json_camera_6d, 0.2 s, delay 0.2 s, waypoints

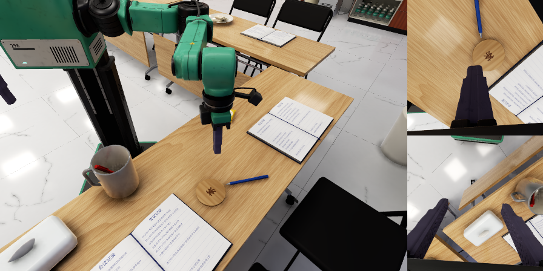R -459 -79 461, -1 69 72, 100 -3 5, 80. L 36 34 576, 2 74 68, 16 66 -73, 0. Camera 1337, 1 -69 -72
{"right": {"position": [-0.459, -0.079, 0.461], "rotation": [-0.050, -0.724, 0.688, 0.999, -0.026, 0.045], "gripper": 0.080}, "left": {"position": [0.036, 0.034, 0.576], "rotation": [0.986, -0.126, 0.105, 0.162, 0.664, -0.730], "gripper": 0.000}}

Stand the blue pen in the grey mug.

{"right": {"position": [-0.458, -0.079, 0.461], "rotation": [-0.050, -0.723, 0.689, 0.999, -0.027, 0.045], "gripper": 0.080}, "left": {"position": [0.046, 0.050, 0.586], "rotation": [0.980, -0.188, 0.063, 0.176, 0.679, -0.713], "gripper": 0.036}}
